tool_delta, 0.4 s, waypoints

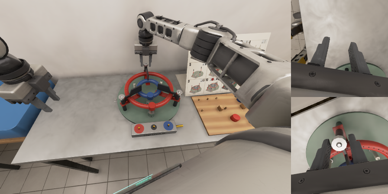R 2 371 535, 0 100 0, 100 0 -2, 35. L -327 310 219, 0 100 0, 4 0 100, 38. Base. Head -22 52. Camera 1341, 0 78 62, 100 0 0

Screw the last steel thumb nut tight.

R500500500500500403500 B500500500
